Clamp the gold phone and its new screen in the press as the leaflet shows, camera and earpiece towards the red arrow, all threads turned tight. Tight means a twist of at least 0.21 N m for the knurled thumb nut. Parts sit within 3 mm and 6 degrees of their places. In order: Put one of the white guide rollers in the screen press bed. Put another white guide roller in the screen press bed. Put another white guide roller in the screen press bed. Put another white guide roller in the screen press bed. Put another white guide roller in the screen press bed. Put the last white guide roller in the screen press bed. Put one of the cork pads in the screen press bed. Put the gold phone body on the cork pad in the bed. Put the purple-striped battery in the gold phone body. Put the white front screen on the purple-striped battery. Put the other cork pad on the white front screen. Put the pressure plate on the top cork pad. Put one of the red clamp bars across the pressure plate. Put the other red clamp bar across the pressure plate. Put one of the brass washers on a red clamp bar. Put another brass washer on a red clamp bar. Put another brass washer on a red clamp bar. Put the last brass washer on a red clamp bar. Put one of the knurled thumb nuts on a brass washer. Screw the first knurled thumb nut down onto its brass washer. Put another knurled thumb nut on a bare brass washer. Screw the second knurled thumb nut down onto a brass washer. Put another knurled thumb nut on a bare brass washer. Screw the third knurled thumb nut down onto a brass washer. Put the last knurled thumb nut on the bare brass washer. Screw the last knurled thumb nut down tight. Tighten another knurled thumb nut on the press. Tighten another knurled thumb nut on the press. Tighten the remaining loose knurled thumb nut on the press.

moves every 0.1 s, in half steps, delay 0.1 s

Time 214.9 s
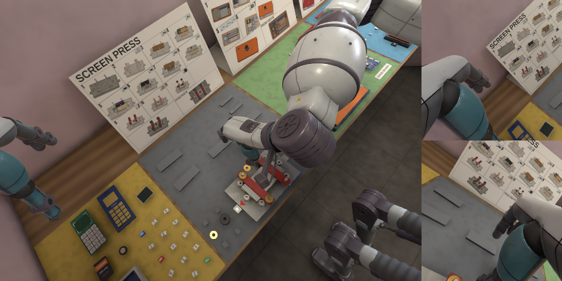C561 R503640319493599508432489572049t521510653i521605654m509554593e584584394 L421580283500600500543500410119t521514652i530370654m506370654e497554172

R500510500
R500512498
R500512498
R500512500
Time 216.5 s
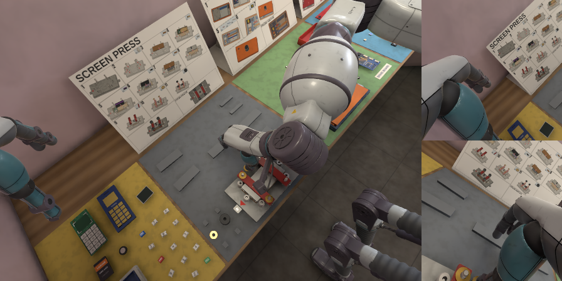C561 R503649319493599508432489572049t521510653i521605654m509554593e584588394 L421580283500600500543500410119t521514652i530370654m506370654e497554172

R500512500
R500512500
hold
R500500500
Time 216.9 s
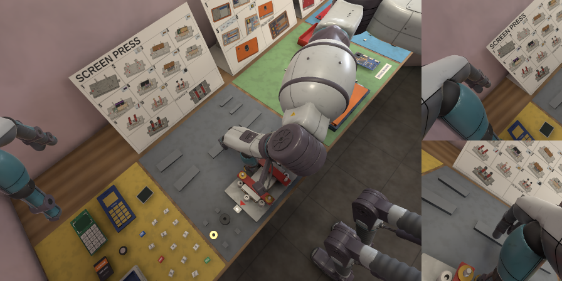C561 R503651319493599508432489572049t521511653i521605654m509554593e584590394 L421580283500600500543500410119t521514652i530370654m506370654e497554172

hold
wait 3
Rt500499500
hold
R496500504
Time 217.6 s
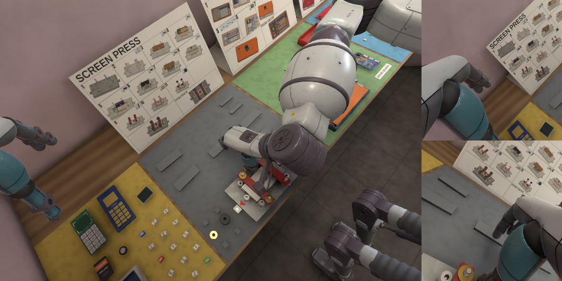C561 R503651319493599508432489572049t521511653i521605654m509554593e584590394 L421580283500600500543500410119t521514652i530370654m506370654e497554172

R493500507
R491502509
R491502509
R491504509
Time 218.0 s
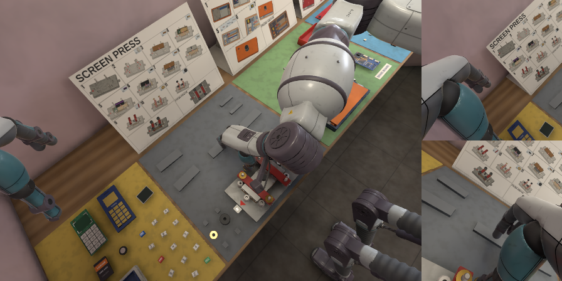C561 R502651320493599508432490572050t521509653i521605654m509554593e584590394 L421580283500600500543500410119t521514652i530370654m506370654e497554172

R493504509
R493508507t501501500
R493510507t501502500
R494512506
